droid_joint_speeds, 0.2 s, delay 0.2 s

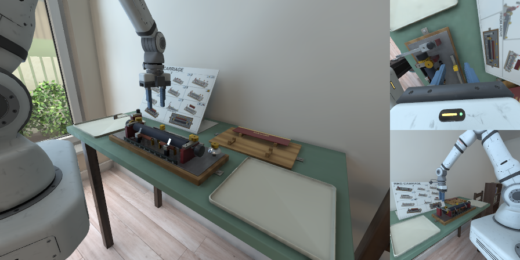R joints -33 24 111 0 45 -62, 467 259 130, 0 -1 -100, 100 9 0, 45. Torso joints 467. Base. Camera 179 -402 307, 55 75 -37, 81 -58 4

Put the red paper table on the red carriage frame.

[0.39, 0.18, -0.32, 0.00, 0.11, -0.49, 0.43, 0.000, 0.000, 0.000, 0.00]
